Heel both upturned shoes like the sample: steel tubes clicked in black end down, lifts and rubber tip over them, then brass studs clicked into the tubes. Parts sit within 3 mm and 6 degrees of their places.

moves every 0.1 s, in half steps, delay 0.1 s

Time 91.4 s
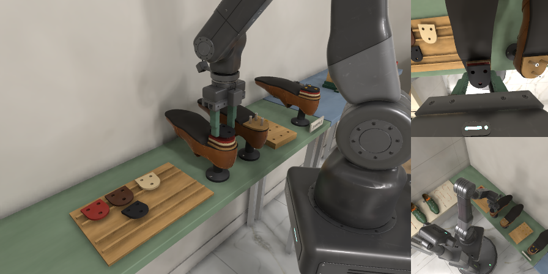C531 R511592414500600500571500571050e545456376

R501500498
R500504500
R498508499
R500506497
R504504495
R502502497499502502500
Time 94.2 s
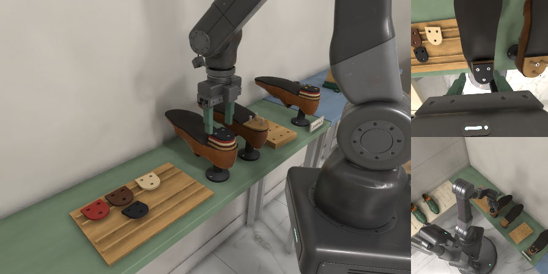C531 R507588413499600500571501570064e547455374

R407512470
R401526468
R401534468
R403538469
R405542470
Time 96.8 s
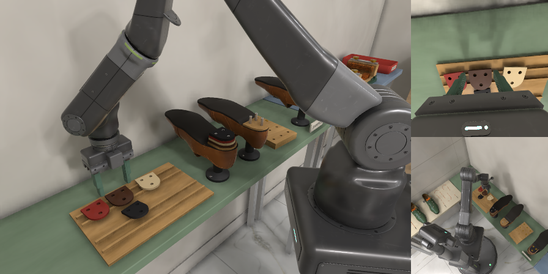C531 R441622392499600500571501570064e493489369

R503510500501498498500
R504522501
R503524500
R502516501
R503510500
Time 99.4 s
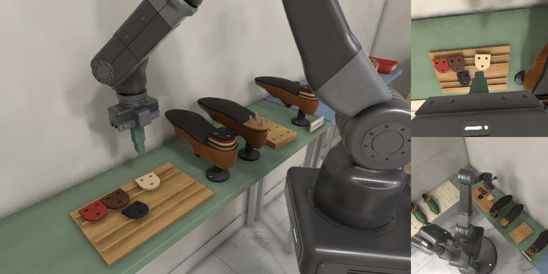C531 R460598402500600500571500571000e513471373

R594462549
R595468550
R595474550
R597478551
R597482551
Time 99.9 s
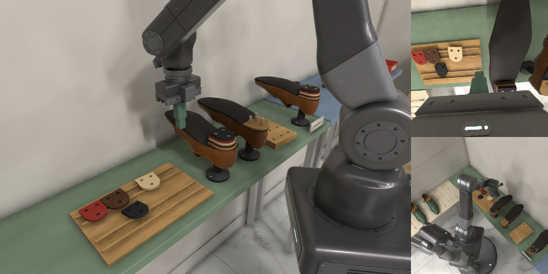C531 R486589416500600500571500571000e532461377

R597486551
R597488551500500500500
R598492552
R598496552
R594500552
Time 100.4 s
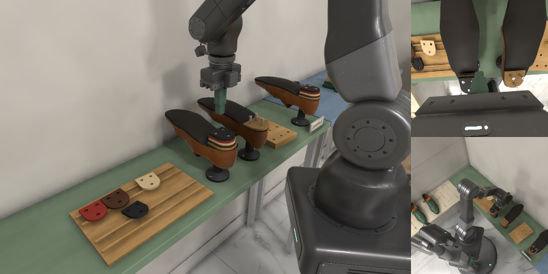C531 R512586431499600499571501571000e546457381

R591506549
R580510544
R564516534
R543522523
R521524511
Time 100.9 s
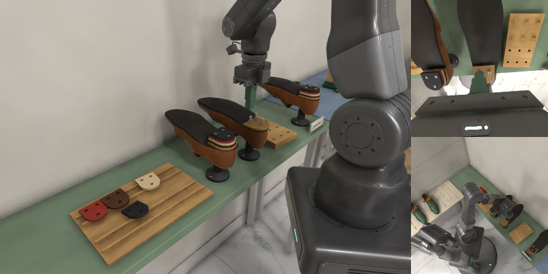C531 R533588443499600499571501571000e553457388

R506518502
R501510498
R500502497
hold
hold
hold
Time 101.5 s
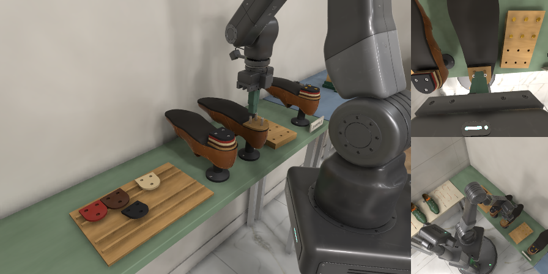C531 R535592443500600500571500571000e552458392

hold
R498500499
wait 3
R496486495500504500540
R487474490500512500540
R471470478500522500540
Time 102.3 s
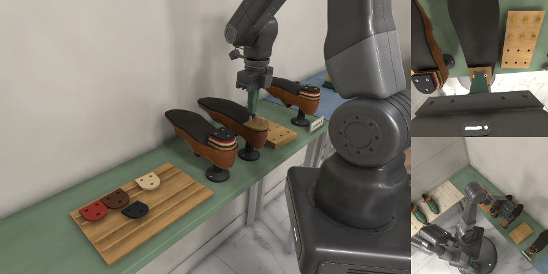C531 R534591443500600500571500570000e552458391

R453474466500530500540
R432480453500534500540
R418488445500534500540
R412496440499534502528
R408502440499534502500
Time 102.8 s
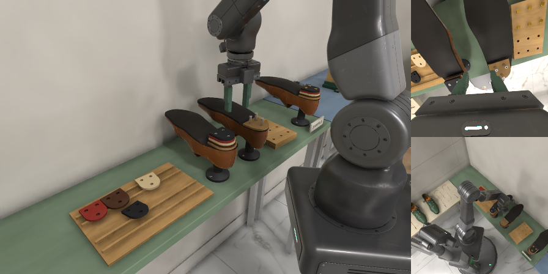C531 R520585434500600500588500548059e551456382

R408508440499536502500
R408512440500536500500
R408516440500534500500
R408518440499534502500
R411522439499534502500
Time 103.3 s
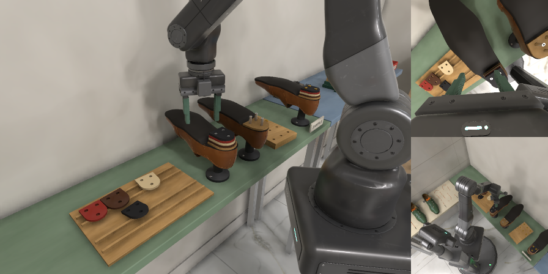C531 R495587418500600501599500517068e539458377

R411524442499534502500
R411528442499534502500
R411532442499536502500
R412534443499536502500
R417538444499534502500
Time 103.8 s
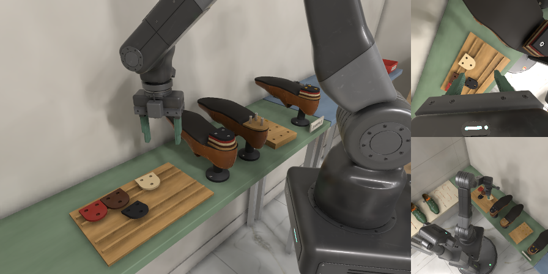C531 R470594401500600500599500484068e522465372

R418544445499534502500
R422550448500534500500
R430558454500534500500
R442562461500534503500
R459560474500534503500
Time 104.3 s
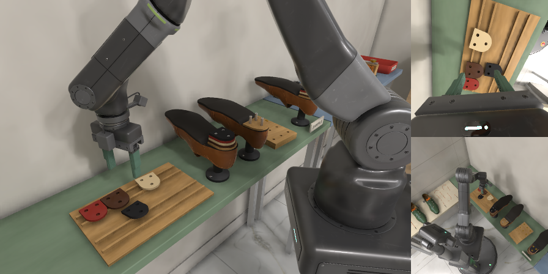C531 R448608387501600500589499453068e503478366

R477554485499532502500
R490542493499522502500
R500528497500512500500
R503514500
hold
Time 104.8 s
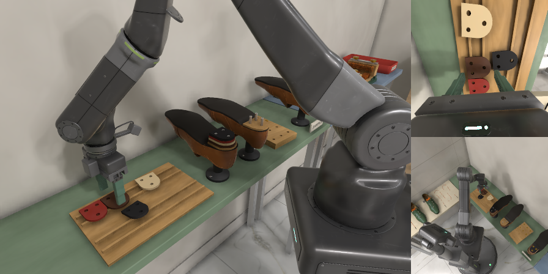C531 R442621383500600500575500434068e494488364

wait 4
R502498501
hold
hold
R503498500
hold
R503500500
R503512502
R504522505
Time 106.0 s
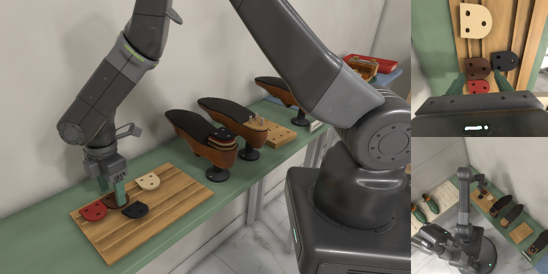C531 R442621383500600500575500434068e493488364

R502522504500500503500
R502516501
R503508500
hold
hold
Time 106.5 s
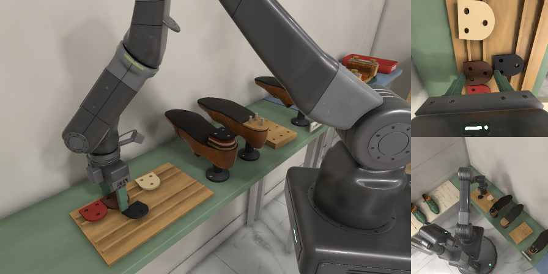C531 R442626384499600500575501434068e491491364

R503498500500500500460
R503498500500500500460
R502500501500500500460
hold
R502500501500500500490
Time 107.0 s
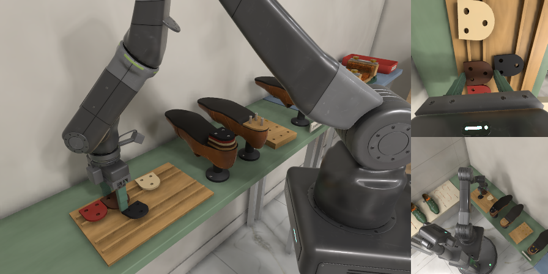C531 R442626384499600500575500434063e491491364

R503500500500500500490
R501498498500500500490
R501486498
R502468501
R511448506
R521434511500502500500
R540424520
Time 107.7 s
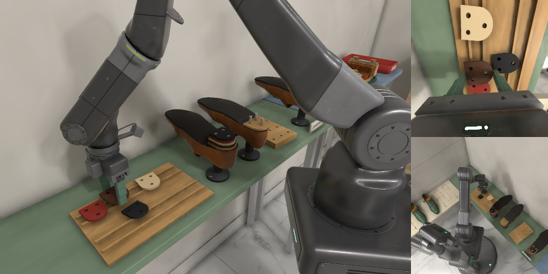C531 R443620384499600500575500434063e495486364

R559422532
R572430540
R583440546
R589448548500502500500
R591454549
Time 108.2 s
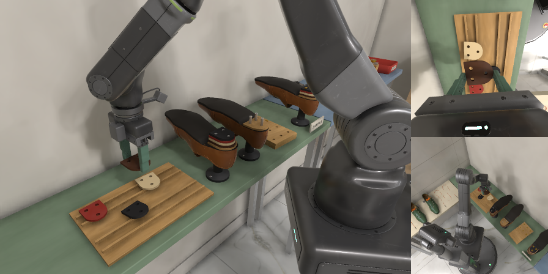C531 R459601393499600500574501433063e513471369

R592460550501502498500
R594466552
R596470553
R597472554
R597476554500502500500
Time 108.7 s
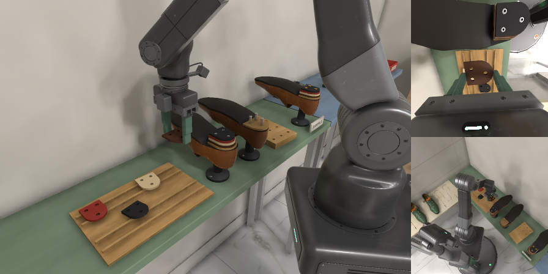C531 R484591408499600500573501432063e532460374

R597480554
R597482554
R597486554501502498500
R598490552
R597494554
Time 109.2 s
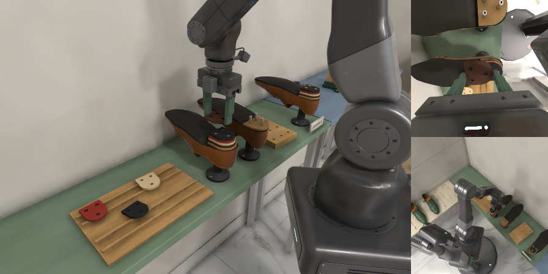C531 R510586423498600499572501431063e548455378

R594500554
R588506550
R572516540501502498500
R553522530
R529526517
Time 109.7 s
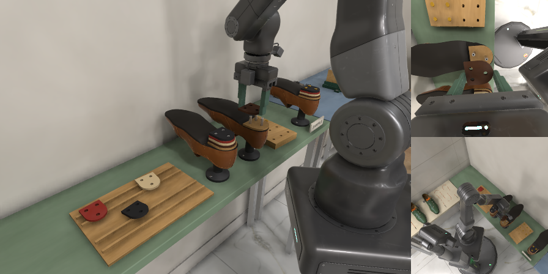C531 R535587436498600499571501430063e556455384

R511526506
R503516500
hold
hold
hold
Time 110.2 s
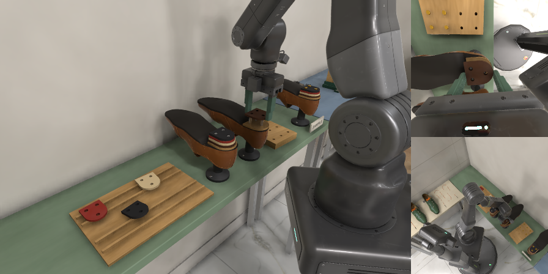C531 R539592439499600500571500430063e554457389

R498498499
hold
R497498498
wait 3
R500502497500502500500
R500504497
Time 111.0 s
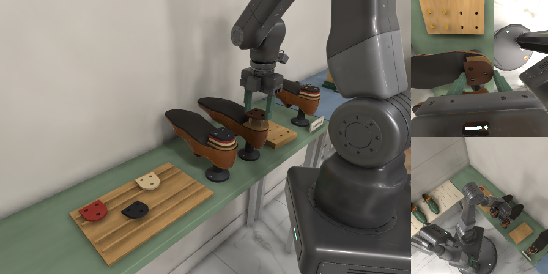C531 R538592438499600500571500430063e554457389

R498506496501502498500
R498504496
hold
R499502502
R502502501
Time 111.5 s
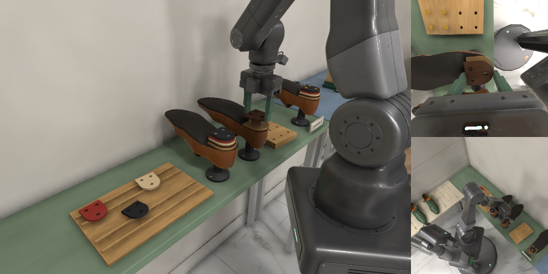C531 R538593438500600500570501429063e553457390

R506502499
R504502495
R498504493
R496506495
R500506497
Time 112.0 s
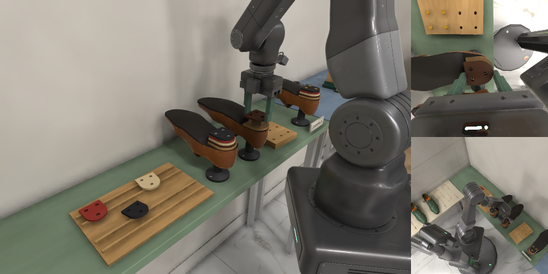C531 R538594438500600500570500429063e553457390

R501508498
R501508498
R501508498
R501510498
R500510497
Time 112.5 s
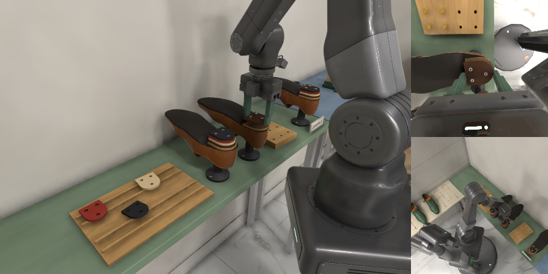C531 R538596438500600500570500429063e551458392

R500508497
R501506498
hold
hold
hold
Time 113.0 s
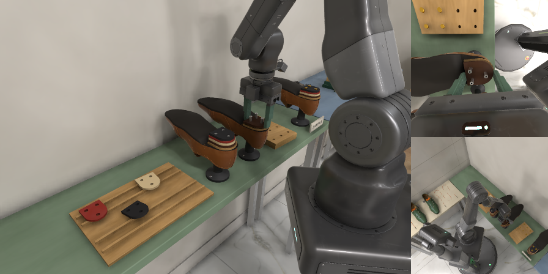C531 R538598438500600500570500429063e550459394

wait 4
R501500498500500500510
R501500498500500500504
hold
hold
R498500499
hold
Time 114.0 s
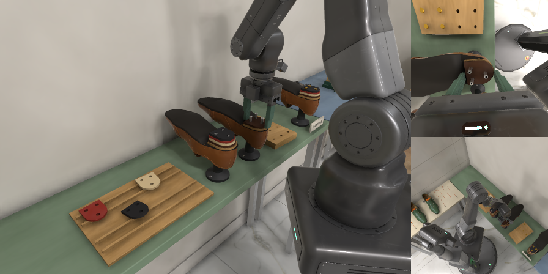C531 R538598438500600500570500429067e550459394

R500494497
R501482498
R498466496500498500500
R489452492500494500500
R469448484500486500500
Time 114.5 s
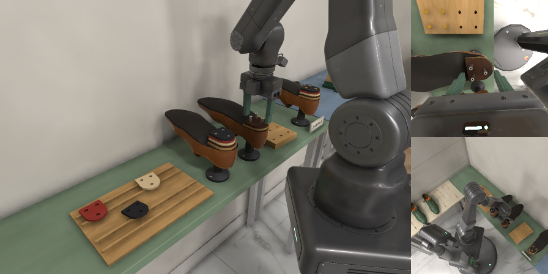C531 R538593438500600500571500430067e552458391

R442458473500474500500
R421472465500466500500
R412482460500464500500
R410486459499464502500
R410492459499462502500
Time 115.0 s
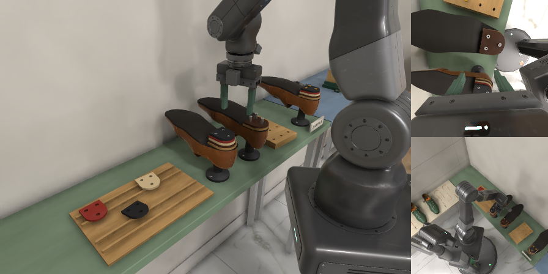C531 R519584430500600500587500451067e552455380

R410498459500462500500
R410502459500464500500
R410508459499464502500
R410514459499462502500
R412520460499462502500
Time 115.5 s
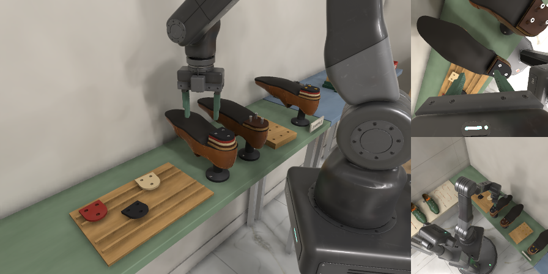C531 R495585419500600500599500485067e542457377

R414526462499464502500
R417534464499464502500
R421542465500462503500
R427554467502462501500
R435564470500464500500
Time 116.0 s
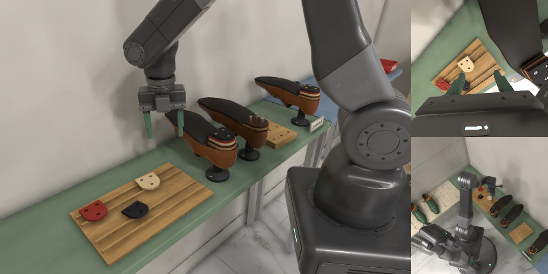C531 R472594409500600500598500520067e524464376

R447572477499464502500
R463574482499464502500
R479570489499464502500
R489562494500464503500
R497550498502470501500
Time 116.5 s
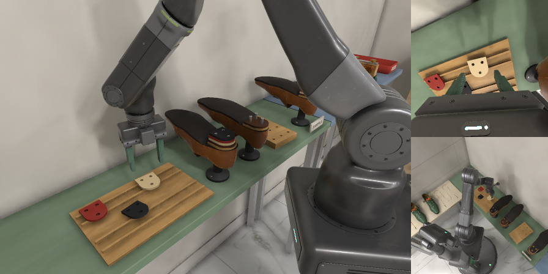C531 R460614404500600500585500552067e505478376

R500536497500480500500
R501522498500490500500
R503510500
hold
hold
